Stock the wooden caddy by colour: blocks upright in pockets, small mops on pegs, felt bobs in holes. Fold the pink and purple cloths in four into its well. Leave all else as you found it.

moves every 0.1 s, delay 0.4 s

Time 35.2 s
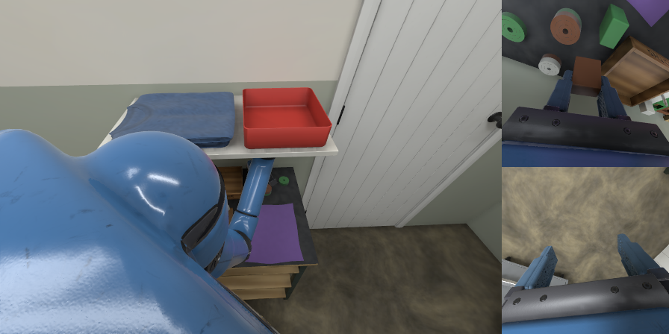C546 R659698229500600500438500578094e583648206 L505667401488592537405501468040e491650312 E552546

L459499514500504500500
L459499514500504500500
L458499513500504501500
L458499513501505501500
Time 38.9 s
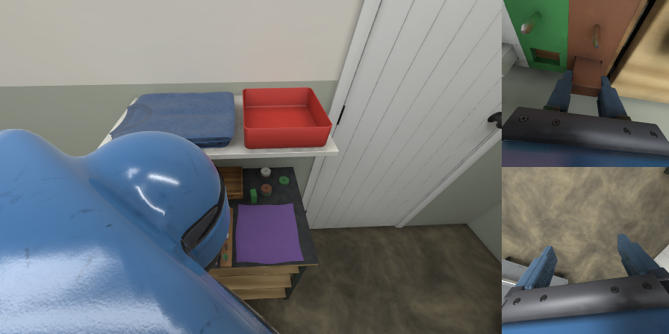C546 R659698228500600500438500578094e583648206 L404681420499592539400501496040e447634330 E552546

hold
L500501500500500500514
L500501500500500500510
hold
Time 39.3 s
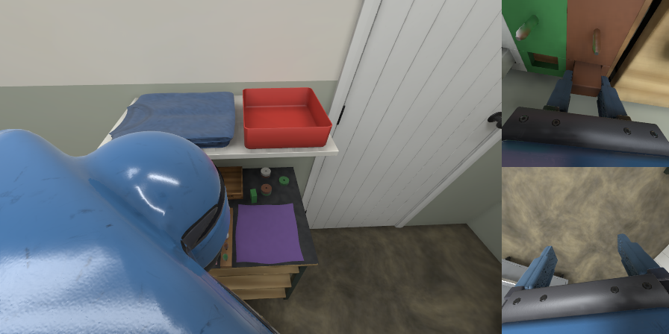C546 R659698228500600500438500578094e583648206 L404683420499592539400500496040e447635330 E552546

hold
hold
hold
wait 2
L500499500
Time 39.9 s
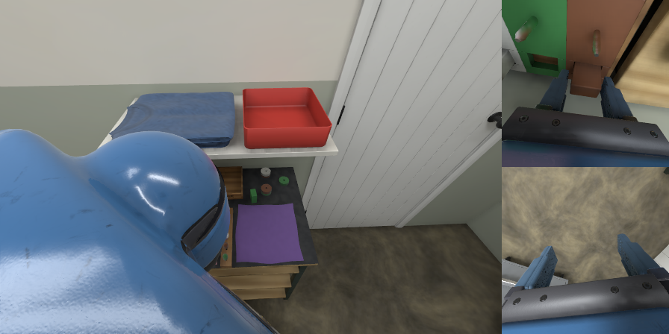C546 R659698229500600500438500578094e583648206 L404683420499592539400500496054e447635330 E552546

hold
L500499500
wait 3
L500491497
L501483493
L500480491
L501481491500500500503
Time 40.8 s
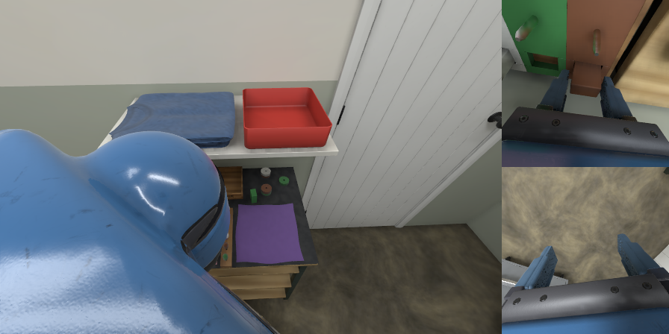C546 R659698228500600500438500578094e583648206 L404683420499592539400500496050e447635330 E552546

L508487493
L516494493500501499504
L526497492500503500500
L534497490499507500500
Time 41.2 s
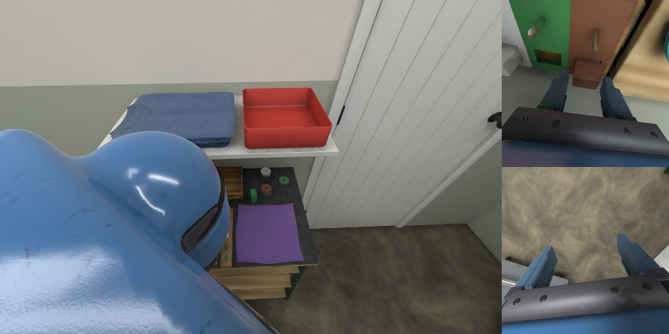C546 R659698228500600500438500578094e583648206 L405677418499592539400500496050e448636328 E552546

L540498489499512500500
L543499488499516500500
L543500488499518500500
L544500488499518500500
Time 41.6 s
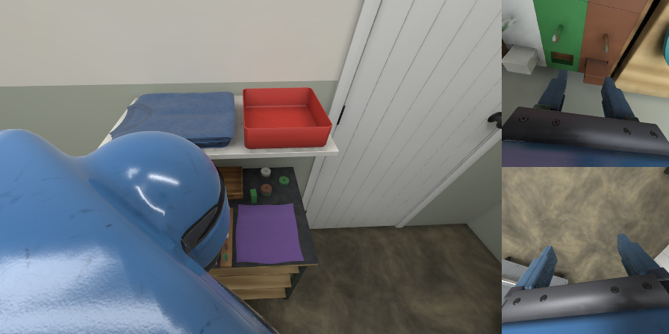C546 R659698229500600500438500578094e583648206 L411673415499592539400500498054e452639325 E552546

L544500488498518501500
L544501488498518501500
L544501488499518500500
L543500487499518499500
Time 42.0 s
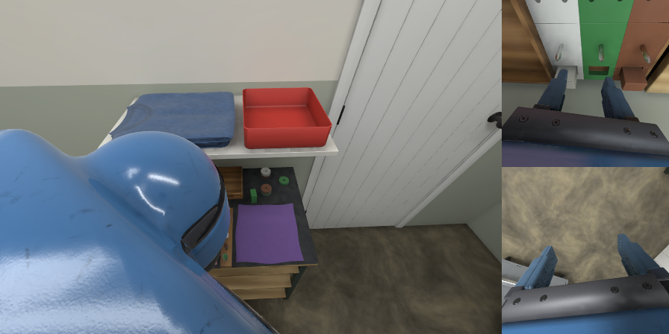C546 R659698229500600500438500578094e583648206 L432673409508593537403500523054e461646319 E552546

L542500488499518500500
L541501488499518500500
L540502488498518500500
L539502488499518501500
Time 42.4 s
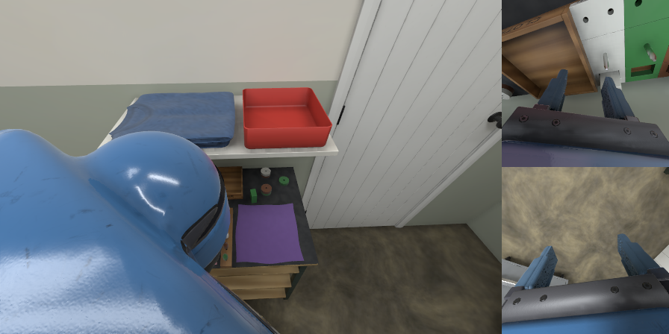C546 R659698228500600500438500578094e583648206 L449673404515593532411499545054e466648316 E552546

L538502488499517501500
L537502489499517501500
L536503489499518501500
L535503489499518500500
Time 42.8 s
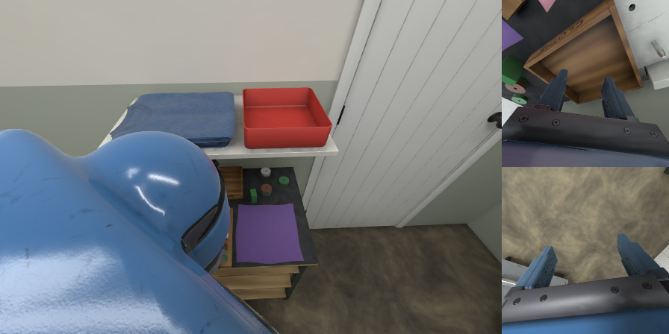C546 R659698229500600500438500578094e583648206 L469674398523594524429500570054e472650312 E552546

L535503488499517500500
L535503489500517501500
L532502490500516501500
L528501491499514500500
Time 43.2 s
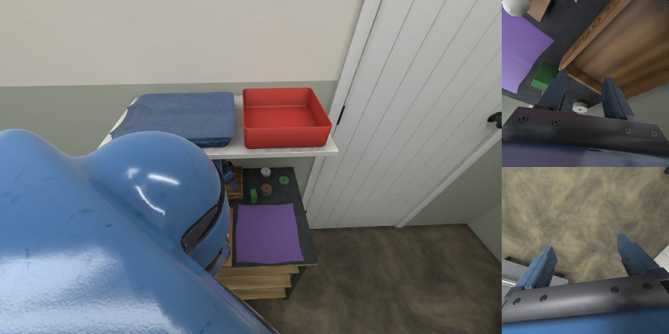C546 R659698229500600500438500578094e583648206 L484675394526595517447499585054e476651311 E552546

L522501493499511500500
L516501495500508500500
L508501497500505500500
L502500499
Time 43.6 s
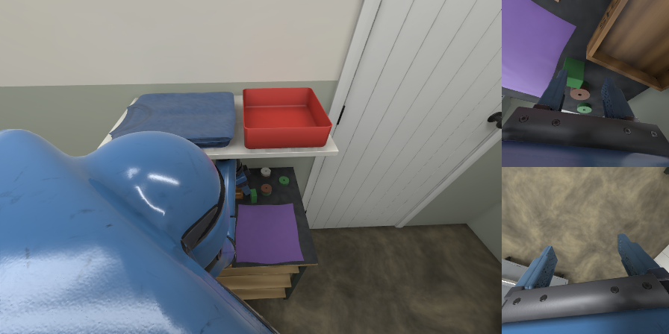C546 R659698228500600500438500578094e583648206 L500676388529595509473499596054e481651310 E552546

hold
hold
L500503500
L500506500
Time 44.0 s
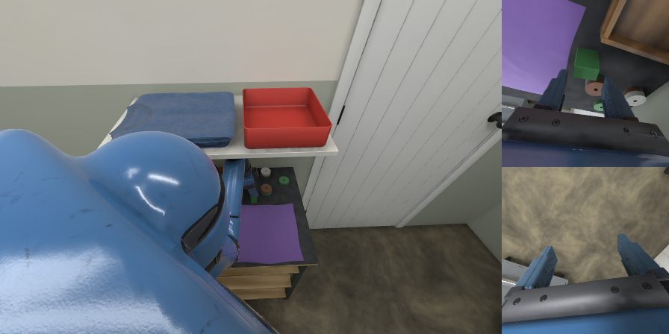C546 R659698228500600500438500578094e583648206 L506677387529596505483500599054e482651310 E552546

L500509500
L500511500500499500500
L499512499
L499512499
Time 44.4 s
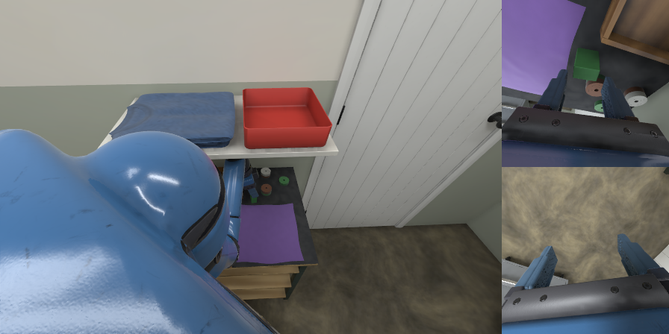C546 R659698228500600500438500578094e583648206 L506678387529596505484500599054e482651310 E552546

L500509500
L500506500
L500503500
hold
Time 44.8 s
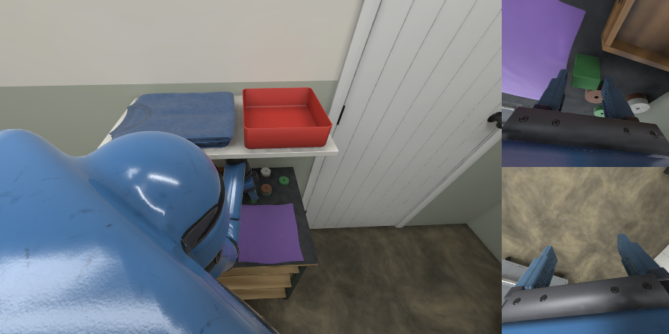C546 R659698228500600500438500578094e583648206 L506683386529595505483500598054e481652308 E552546

hold
L500500500
hold
hold
